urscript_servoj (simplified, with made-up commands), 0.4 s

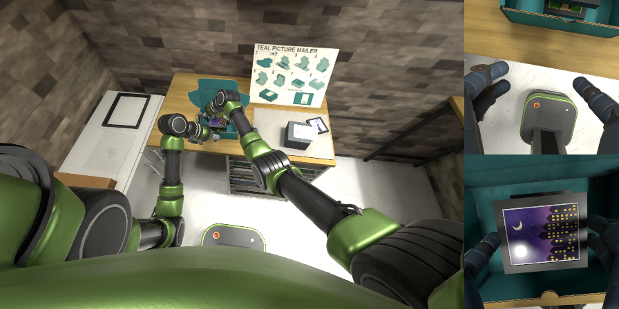R joints -30 40 51 30 -63 105, 671 157 63, 27 -2 -96, 4 -100 3, 94, tips 0 -54 145, 12 56 147, -12 57 146. L joints 3 -2 124 40 -98 99, 501 180 136, 34 3 -94, 9 -100 0, 71, tips 0 45 145, 12 -44 146, -12 -43 146. Torso joints 729. Base. Camera 98 10 815, 45 6 -89, 13 -99 0
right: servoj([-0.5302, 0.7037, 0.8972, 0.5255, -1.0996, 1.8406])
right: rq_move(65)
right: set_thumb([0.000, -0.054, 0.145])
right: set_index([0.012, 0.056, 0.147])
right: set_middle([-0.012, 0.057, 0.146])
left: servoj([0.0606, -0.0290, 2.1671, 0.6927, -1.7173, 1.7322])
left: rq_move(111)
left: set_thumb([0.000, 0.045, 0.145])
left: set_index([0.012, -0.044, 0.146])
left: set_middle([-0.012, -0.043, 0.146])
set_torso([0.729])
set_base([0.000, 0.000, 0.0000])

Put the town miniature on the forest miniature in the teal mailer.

right: servoj([-0.5284, 0.7225, 0.7782, 0.5577, -1.0105, 1.7767])
right: rq_move(96)
right: set_thumb([0.000, -0.040, 0.145])
right: set_index([0.012, 0.045, 0.148])
right: set_middle([-0.012, 0.043, 0.147])
left: set_middle([-0.012, -0.044, 0.146])
set_base([0.000, 0.000, -0.0003])
